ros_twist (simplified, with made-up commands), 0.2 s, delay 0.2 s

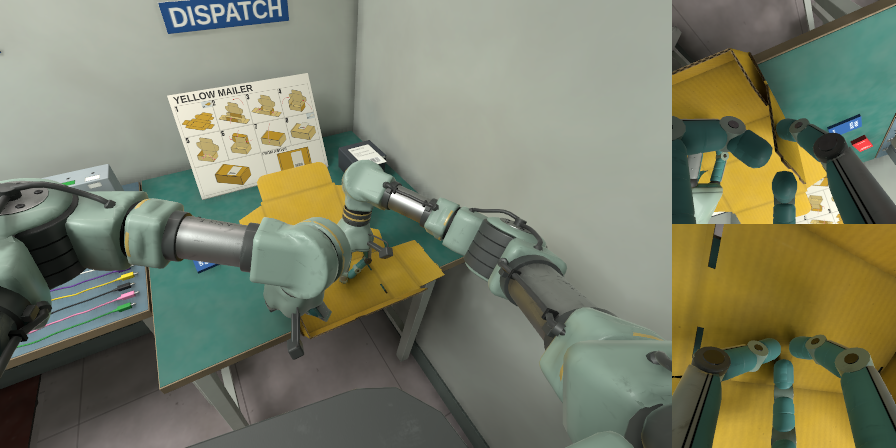R 539 -191 819, -17 19 -97, 6 98 18, 11, tips 0 -12 145, 12 7 147, -13 7 146. L 434 -42 933, 40 12 -91, -30 95 0, 10, tips 0 1 147, 17 -9 108, -17 -9 108. Base. Head -18 44. Camera 102 -25 1431, 69 -22 -69, -31 -95 0

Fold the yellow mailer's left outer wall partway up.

right_twist: {linear: {x: 0.000, y: -0.003, z: -0.001}, angular: {x: 0.00, y: 0.00, z: 0.00}}
right_gripper: {position: 0.021}
right_thumb: {thumb_x: 0.000, thumb_y: -0.006, thumb_z: -0.001}
right_index: {index_x: 0.000, index_y: 0.000, index_z: 0.000}
right_middle: {middle_x: 0.004, middle_y: 0.001, middle_z: -0.005}
left_twist: {linear: {x: -0.017, y: 0.110, z: 0.010}, angular: {x: 0.00, y: 0.00, z: 0.00}}
left_gripper: {position: 0.011}
left_thumb: {thumb_x: 0.000, thumb_y: -0.005, thumb_z: 0.000}
left_index: {index_x: 0.000, index_y: 0.000, index_z: 0.000}
left_middle: {middle_x: 0.000, middle_y: 0.000, middle_z: 0.000}
cmd_vel: {linear: {x: 0.000, y: 0.000}, angular: {z: 0.00}}
head: {pan: 0.00, tilt: 0.00}
